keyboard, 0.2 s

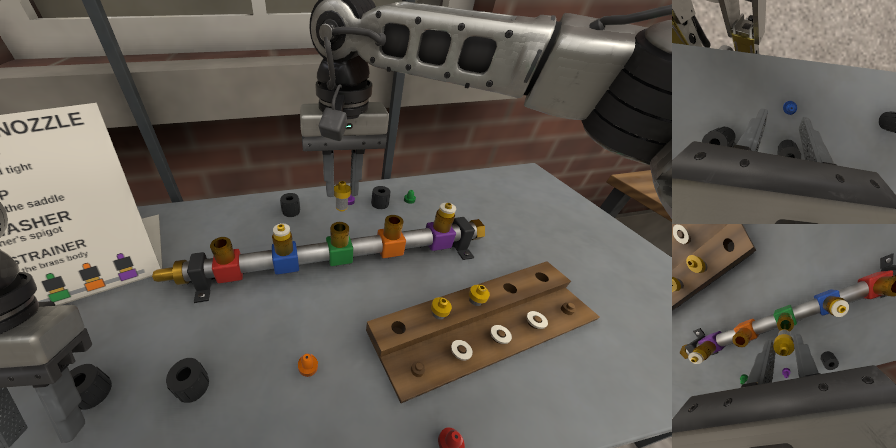R 10 254 386, 0 100 0, -100 0 -8, 27. L -288 337 90, 3 93 -36, -100 0 -8, 45. Base. Camera 1247, 0 65 76, 100 0 0

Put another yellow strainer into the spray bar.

R> a3 w1 x5 L> a8 f10 s10
